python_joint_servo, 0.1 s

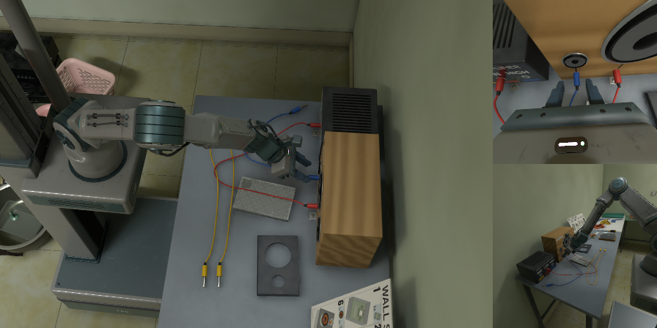R joints 32 48 44 119 -135 32 -63, 644 32 873, 67 2 -74, 4 -100 0, 42. Torso joints 518. Camera 602 -754 2252, -8 50 -86, 99 11 -3
arm.servo_j([0.557, 0.837, 0.772, 2.078, -2.355, 0.561, -1.104])
arm.gripper.move(0.042)
torso.move(0.518)

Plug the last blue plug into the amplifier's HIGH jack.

arm.servo_j([0.565, 0.761, 0.824, 2.156, -2.365, 0.515, -1.123])
